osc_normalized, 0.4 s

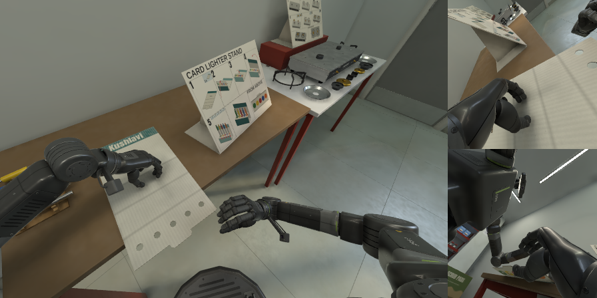R 276 -65 4, -23 97 0, 0 0 100, 38, tips 15 21 125, 21 73 125, 4 73 125, -12 74 122, -27 76 109. L 464 142 16, 1 1 -100, -64 77 0, 36, tips 12 -22 124, 23 -73 125, 6 -73 125, -10 -40 66, -22 -39 60. Base. Camera 137 -18 490, 64 -16 -75, -21 -98 3

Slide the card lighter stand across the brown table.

[0.000, 0.000, 0.000, 0.000, 0.000, 0.000, 0.21, 0.000, 0.000, 0.000, 0.000, 0.000, 0.000, 0.000, 0.000, 0.000, 0.000, 0.000, 0.000, 0.000, 0.000, 0.000, -0.163, -0.095, 0.002, 0.000, -0.005, -0.180, 0.19, 0.013, 0.007, 0.003, 0.001, -0.001, 0.007, 0.000, 0.000, 0.000, 0.000, 0.000, 0.000, 0.000, 0.000, 0.000, 0.000, 0.000, 0.000]
